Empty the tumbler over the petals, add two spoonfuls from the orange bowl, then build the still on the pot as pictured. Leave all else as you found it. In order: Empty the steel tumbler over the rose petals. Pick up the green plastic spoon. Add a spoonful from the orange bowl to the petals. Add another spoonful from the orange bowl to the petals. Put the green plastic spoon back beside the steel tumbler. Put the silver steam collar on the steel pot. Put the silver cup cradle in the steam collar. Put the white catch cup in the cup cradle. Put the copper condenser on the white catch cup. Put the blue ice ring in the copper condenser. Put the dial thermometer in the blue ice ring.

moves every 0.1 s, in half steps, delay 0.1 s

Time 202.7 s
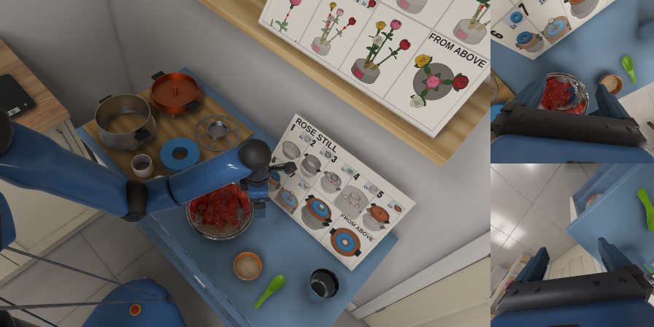C557 R546742261516599504478500598094e461705243 L524721361514599503503503400094e443692343

hold
B499502499
B497508498
B494517496
B491525494
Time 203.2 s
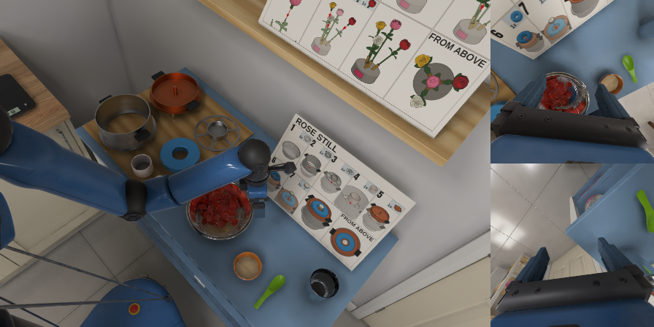C557 R545743261516599504479500598094e460705244 L523721362514599503503503400094e442692344

B489532493
B487538492
B485544490
B483547489
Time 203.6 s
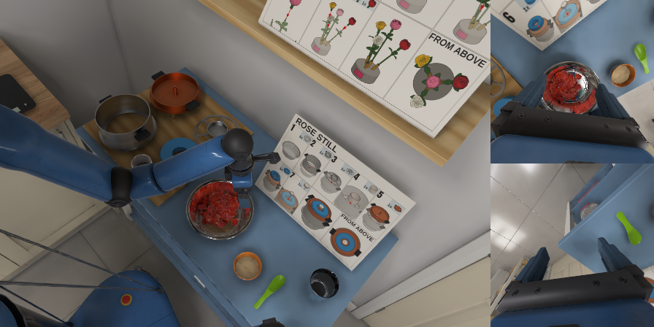C557 R532742269516599503481500598094e448705252 L512721370514599503500503400094e432692353

B483549488
B483550488
B483550489
B483548489
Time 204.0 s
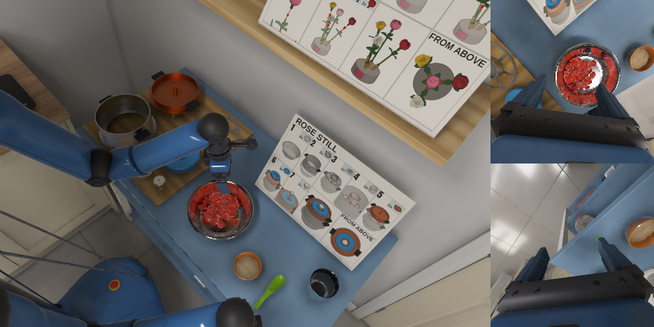C557 R513742279516599503485500599094e430705265 L497721381515599502497503400094e417692366

B484545489
B486541491
B488535492
B490528493
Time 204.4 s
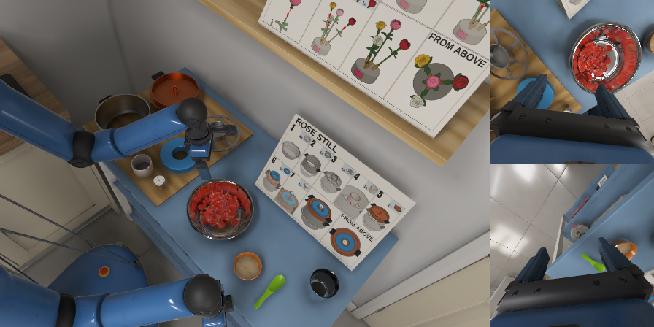C557 R499742289516599502487500599094e413705278 L486721391515599502494503400094e404692380

B492520495
B495513497
hold
hold
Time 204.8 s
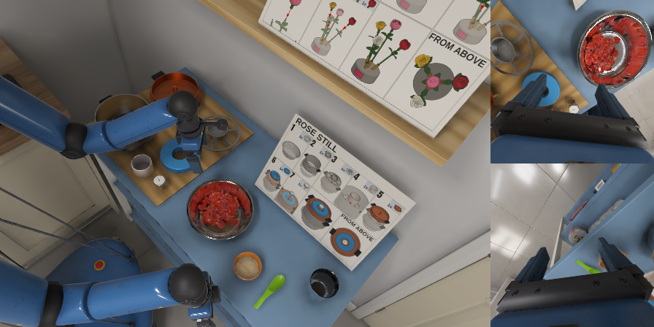C557 R491742294516599502489500599094e405705284 L479721396515599501492503400094e397692386

L502500498 B500500500
R506500500504506500500 L490500510500498496500
R508496504506512502500 L474498526500498488500
R512494506510520502500 L456498546500494480500
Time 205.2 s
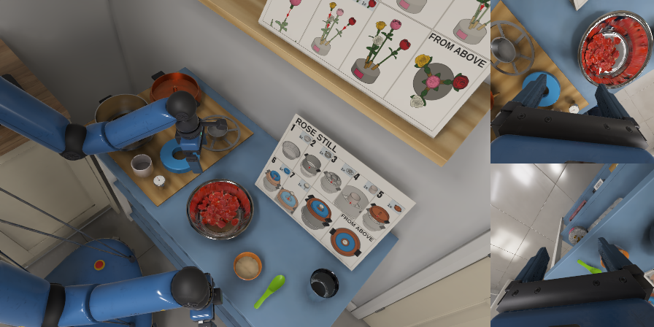C557 R492742293516599503492498600094e405705284 L478721397517599502493503400094e396693387

R518494508516528502500 L441498561502490474500
R524494506518530504500 L435498567502486472500
R526494504520532504500 L437496565502484472500
R526496506520532504500 L439496563502480472500
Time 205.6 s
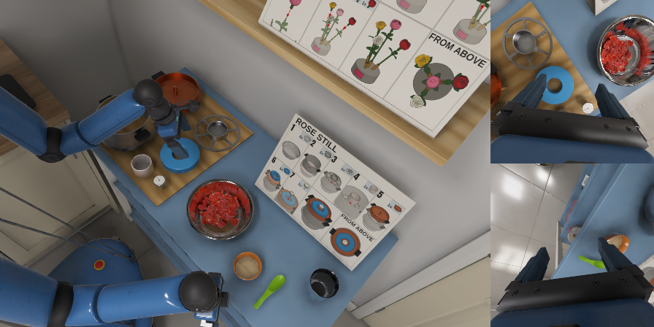C557 R496741295515598512513486598094e410704284 L465720411536593505502504400094e378701388

R526496506518532504500 L439498563502478474500
R526494508518532504500 L437498565502478474500
R526494508518530502500 L437496565502478474500
R526494506518530502500 L437496565502478472500
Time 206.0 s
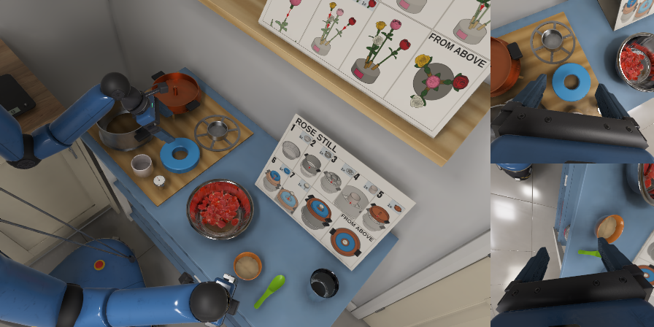C557 R502740296516596522538474589094e415703284 L452720425553584513519503402094e359705385

R526494506518532504500 L439496563504480474500
R526494504518532504500 L454496548504486480500
R528494504520532502500 L472498530502492486500
R528494506520532504500 L486500516
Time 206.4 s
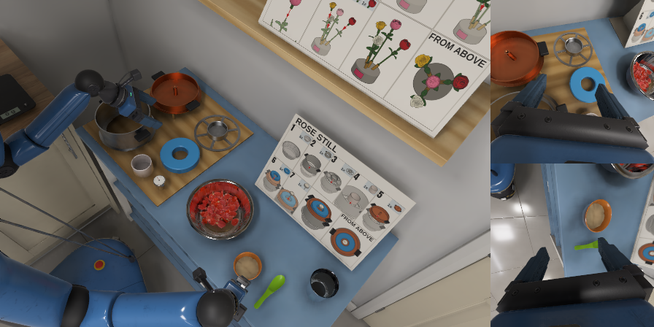C557 R508739298520593531558463572094e419703283 L440719437565573522532500405094e345705377

R528494506518532504500
R528494506518530504500 L500500502500498500500
R528494506518530502500
R528494506518532502500
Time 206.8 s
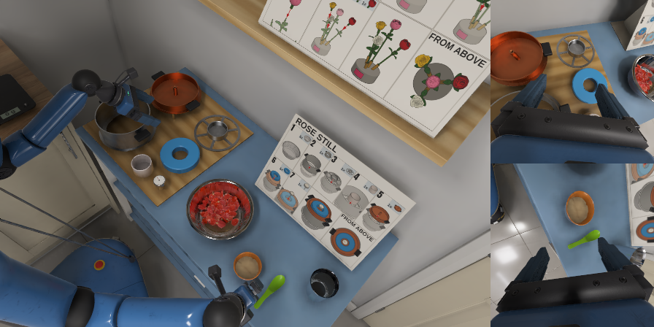C557 R515738299525589539575457550094e421702282 L439719438566572523533500406094e344705376

R526492504518532504500
R528492504518532504500
R528494504518532504500
R528494504518532502500
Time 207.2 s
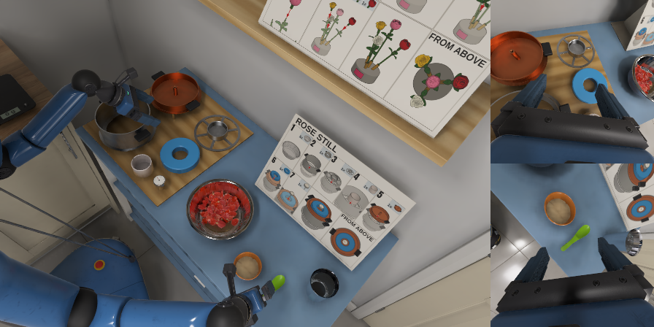C557 R521736300533584544586454524094e423701281 L439719438565572523533500406094e344705376

R528494504518532502500
R528494504520532504500
R528492504520530504500
R528492504518530502500
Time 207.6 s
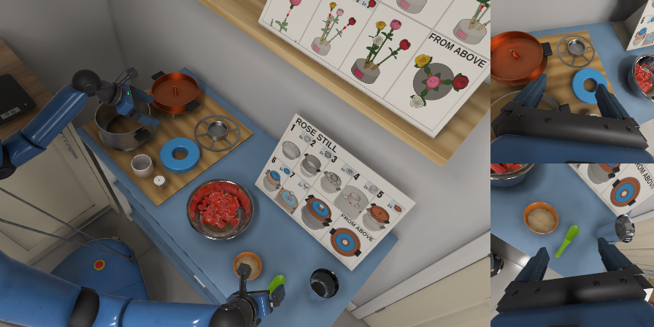C557 R526735301541579546589455499094e424701281 L439719438565572523533500406094e344705376

R528494502518532502500
R528494502518532504500
R528492502518532504500
R526494502518532504500
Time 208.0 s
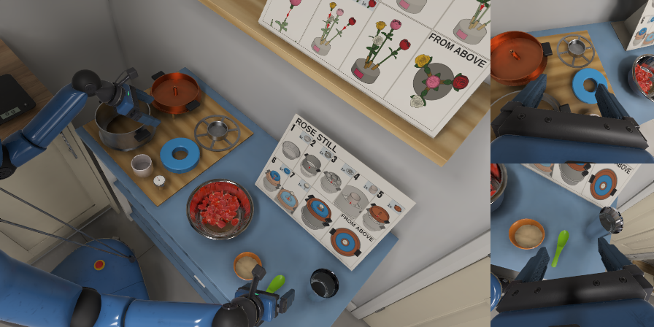C557 R534734302551573546586461468094e425701281 L439719438565572523533500406094e344705376

R526496502518532504500
R528494502518532502500
R528492502518530502500
R528494502518530504500
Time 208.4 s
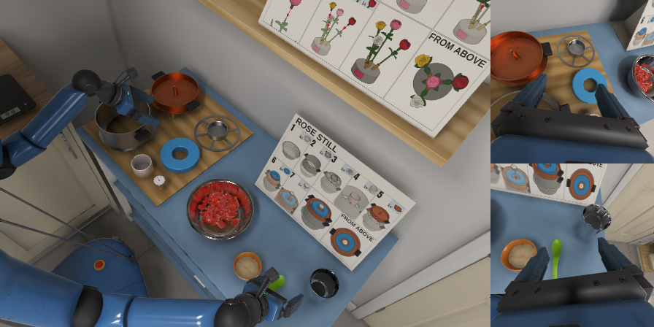C557 R540733302560568542576469442094e425701282 L439719438565572523533500406094e344705376

R528494502518532504500
R528494502518532504500
R528492500518532502500
R526494500518532502500
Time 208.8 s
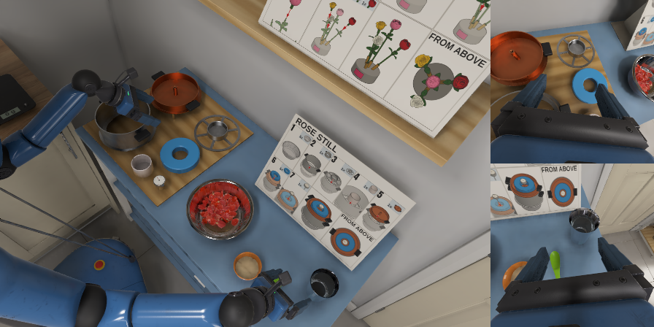C557 R546731303567565536560482422094e427700283 L439719438565572523533500406094e344705376

R526496500518532504500
R528494500518532504500
R528496500516530504500
R528506504512522502500
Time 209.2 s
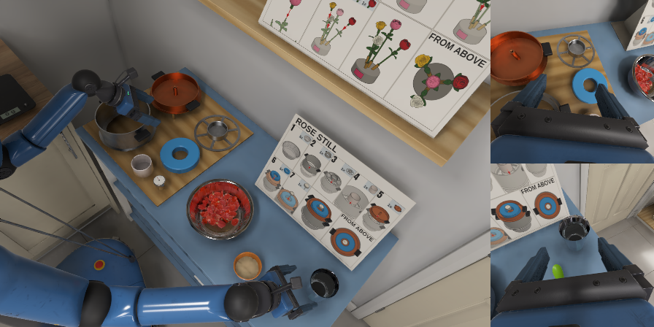C557 R553730303573562528539495408094e429699284 L439719438565572523533500406094e344705376

R528514506508514500500
R524516506
R516514504
R508508502500500500500
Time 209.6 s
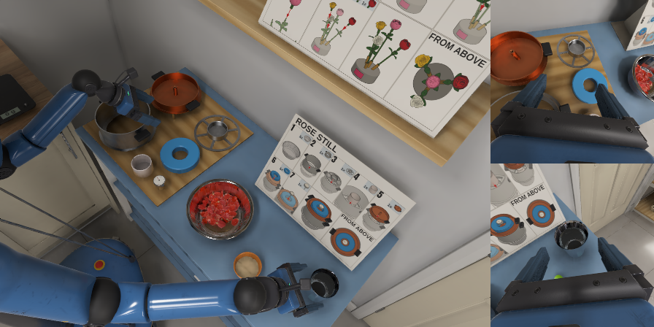C557 R558733304575562524531500405094e434697286 L439719438565572523533500406094e344705376

hold
hold
R498500500
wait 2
R506508504
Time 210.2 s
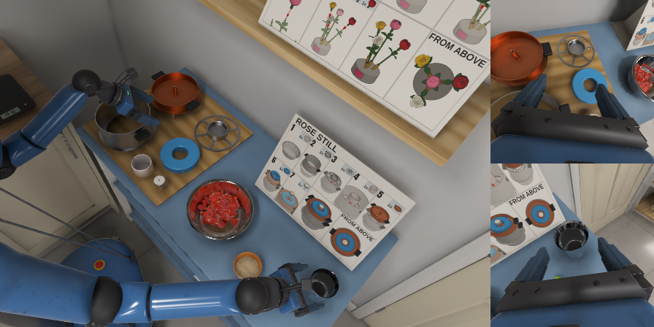C557 R559734304575562524531500405094e435697286 L439719438565572523533500406094e344705376

R516518506
R528530510
R536540514
R538542514
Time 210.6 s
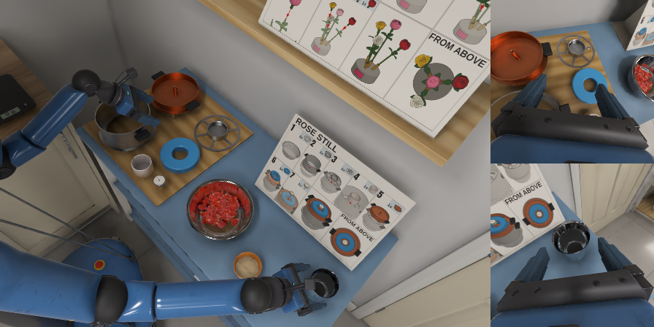C557 R562738306575562524531500405094e439695286 L439719438565572523533500406094e344705376

R538538512
R534532510
R528526508
R516516506
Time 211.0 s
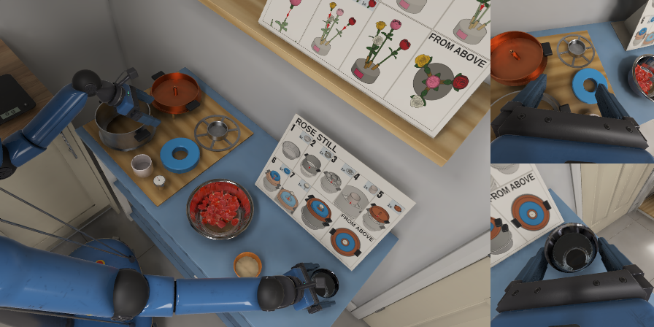C557 R571747309575562524531500405094e450687288 L439719438565572523533500406094e344705376

R508508504
R504504502
hold
hold
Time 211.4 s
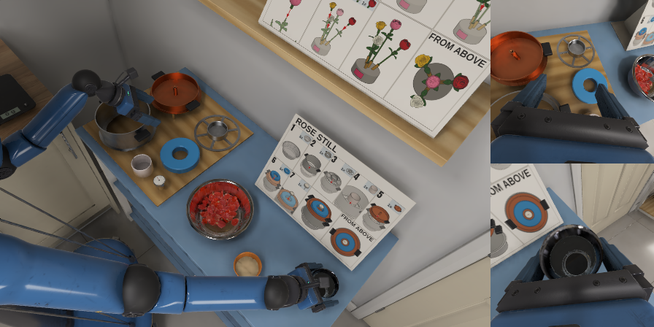C557 R574750310575562524531500405094e456683289 L439719438565572523533500406094e344705376

R500500500500500500460
R500500500500500500460
R500498500500500500460
R500498500500500500460
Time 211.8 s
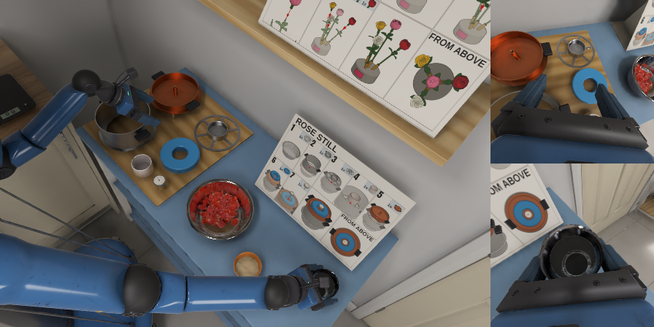C557 R574750310575562524531500405078e456683289 L439719438565572523533500406094e344705376

R500500500500500500460
R500500500500500500490
R500500500500500500490
R500500500500500500490
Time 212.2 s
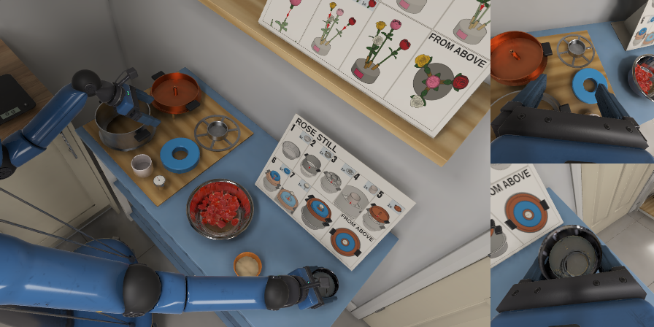C557 R574750310575562524531500405074e456683289 L439719438565572523533500406094e344705376

hold
hold
hold
hold
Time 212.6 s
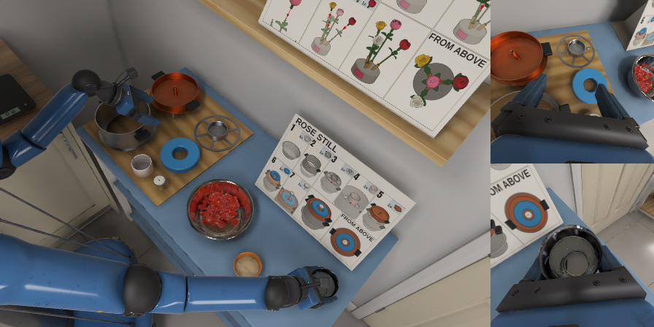C557 R574750310575562524531500405074e456683289 L439719438565572523533500406094e344705376

R500492500
R498480502
R492462508500498500500
R480454516498494500500
